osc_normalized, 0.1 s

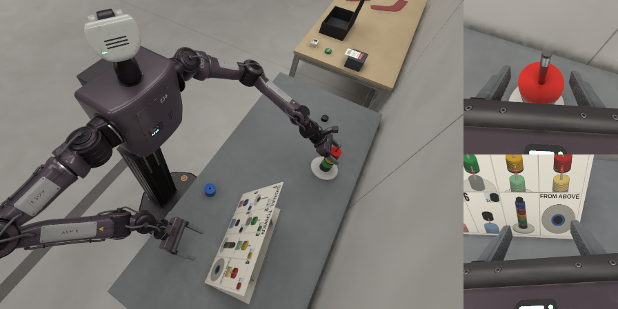R 436 -238 990, 78 24 -58, 29 -96 0, 85. L 739 458 951, 78 21 -59, 26 -96 0, 85. Base. Camera 635 -356 1937, -27 46 -85, 84 54 3

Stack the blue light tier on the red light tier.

[0.000, 0.000, 0.000, 0.000, 0.000, 0.000, -0.54, -0.064, -0.020, 0.004, 0.000, 0.000, 0.000, -0.55, 0.000, 0.000, 0.000]
